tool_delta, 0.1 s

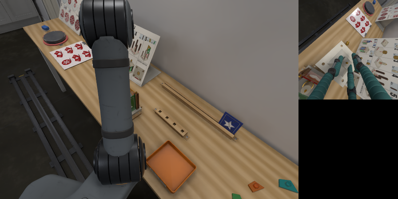R -197 477 670, -34 80 49, -46 -60 65, 35. Base. Camera 1490, 2 76 65, 100 -2 0

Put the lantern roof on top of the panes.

R496473461500503497465 B500500500
